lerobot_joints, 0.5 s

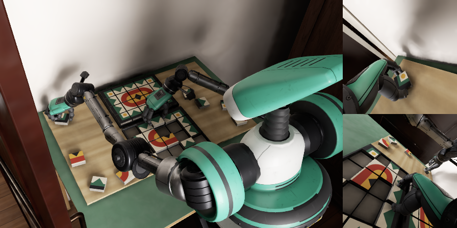R joints 64 10 -50 76 70 -77 -43, 539 71 45, 1 2 -100, 1 100 2, 48, tips 15 14 124, 24 78 126, 7 78 126, -10 42 56, -22 41 51. L joints 69 15 -14 41 -10 -71 57, 736 392 28, 7 0 -100, -57 -82 -4, 48, tips 15 -14 125, 24 -77 125, 6 -77 126, -10 -40 66, -21 -40 60. Torso joints 183. Base. Camera -258 570 1070, 56 -40 -72, -52 -85 7
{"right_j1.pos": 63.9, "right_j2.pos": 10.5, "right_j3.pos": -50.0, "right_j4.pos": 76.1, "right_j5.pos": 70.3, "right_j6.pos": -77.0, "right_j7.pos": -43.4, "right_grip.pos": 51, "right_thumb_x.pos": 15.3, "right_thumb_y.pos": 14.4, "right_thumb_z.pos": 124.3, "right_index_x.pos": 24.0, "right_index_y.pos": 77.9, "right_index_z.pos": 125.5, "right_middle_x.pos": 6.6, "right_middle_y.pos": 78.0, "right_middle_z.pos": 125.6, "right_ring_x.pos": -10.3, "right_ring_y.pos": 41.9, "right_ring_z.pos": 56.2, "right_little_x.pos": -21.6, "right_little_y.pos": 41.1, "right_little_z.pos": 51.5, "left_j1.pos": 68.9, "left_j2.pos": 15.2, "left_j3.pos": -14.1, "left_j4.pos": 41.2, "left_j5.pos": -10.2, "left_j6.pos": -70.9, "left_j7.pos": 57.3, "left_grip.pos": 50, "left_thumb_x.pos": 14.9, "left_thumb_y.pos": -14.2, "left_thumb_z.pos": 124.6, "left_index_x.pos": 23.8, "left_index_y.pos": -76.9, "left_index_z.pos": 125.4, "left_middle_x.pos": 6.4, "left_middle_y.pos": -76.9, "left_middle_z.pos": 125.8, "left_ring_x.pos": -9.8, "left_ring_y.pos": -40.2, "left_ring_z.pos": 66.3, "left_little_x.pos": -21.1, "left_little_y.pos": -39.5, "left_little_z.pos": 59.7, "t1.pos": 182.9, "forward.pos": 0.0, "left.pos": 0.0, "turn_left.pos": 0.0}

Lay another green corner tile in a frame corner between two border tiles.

{"right_j1.pos": 63.7, "right_j2.pos": 10.6, "right_j3.pos": -49.9, "right_j4.pos": 76.1, "right_j5.pos": 70.3, "right_j6.pos": -76.8, "right_j7.pos": -43.6, "right_grip.pos": 63, "right_thumb_x.pos": 15.3, "right_thumb_y.pos": 7.6, "right_thumb_z.pos": 124.2, "right_index_x.pos": 24.0, "right_index_y.pos": 83.1, "right_index_z.pos": 125.5, "right_middle_x.pos": 6.6, "right_middle_y.pos": 83.2, "right_middle_z.pos": 125.6, "right_ring_x.pos": -10.2, "right_ring_y.pos": 40.6, "right_ring_z.pos": 63.8, "right_little_x.pos": -21.6, "right_little_y.pos": 39.1, "right_little_z.pos": 56.5, "left_j1.pos": 68.9, "left_j2.pos": 15.2, "left_j3.pos": -14.1, "left_j4.pos": 41.1, "left_j5.pos": -10.2, "left_j6.pos": -71.0, "left_j7.pos": 57.4, "left_grip.pos": 32, "left_thumb_x.pos": 16.1, "left_thumb_y.pos": -36.5, "left_thumb_z.pos": 120.4, "left_index_x.pos": 22.5, "left_index_y.pos": -66.9, "left_index_z.pos": 123.8, "left_middle_x.pos": 6.0, "left_middle_y.pos": -66.7, "left_middle_z.pos": 122.5, "left_ring_x.pos": -9.8, "left_ring_y.pos": -40.2, "left_ring_z.pos": 62.5, "left_little_x.pos": -20.1, "left_little_y.pos": -39.5, "left_little_z.pos": 56.4, "t1.pos": 182.8, "forward.pos": 0.2, "left.pos": 0.0, "turn_left.pos": 0.0}
